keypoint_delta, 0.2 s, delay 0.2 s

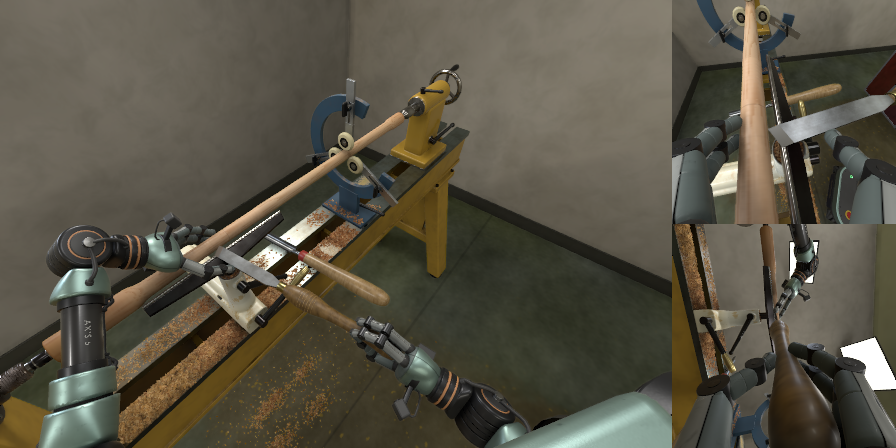R 42 543 251, -84 -14 53, 13 -99 -5, 12, tips 0 -15 143, 12 13 144, -12 15 146. L -256 523 422, 60 62 50, 61 5 -79, 90, tips 0 54 145, 12 -53 146, -12 -54 147. Base. Head -17 46. Camera 1659, 0 72 70, 100 0 0

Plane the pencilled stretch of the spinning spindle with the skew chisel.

R500500502502488499499511500t500521490i500486494m500481492 L501503501493498510511502487t500500500i500505501m500505500 B500500500
